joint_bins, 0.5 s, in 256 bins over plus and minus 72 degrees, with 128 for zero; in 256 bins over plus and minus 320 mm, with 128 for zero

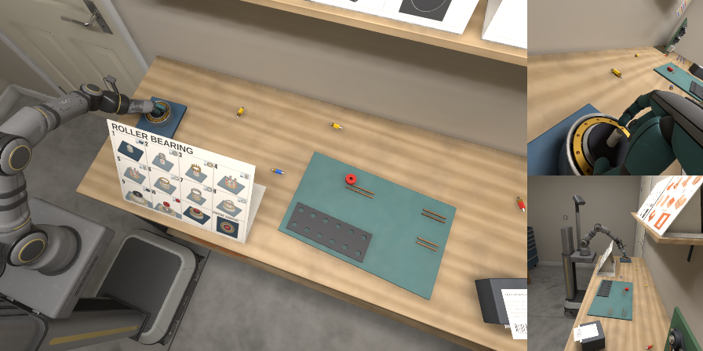R joints 7 34 15 97 -73 50 138, 587 -70 932, 35 -3 -94, 21 -97 11, 30, tips 14 11 91, 13 67 92, 5 38 52. Torso joints 544. Base. Camera 171 -681 1871, 32 18 -93, 37 -93 -5

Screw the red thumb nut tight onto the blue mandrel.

155 118 146 106 162 132 52 109 128 127 128 128 129 129 128 128 131 128 128 128 128
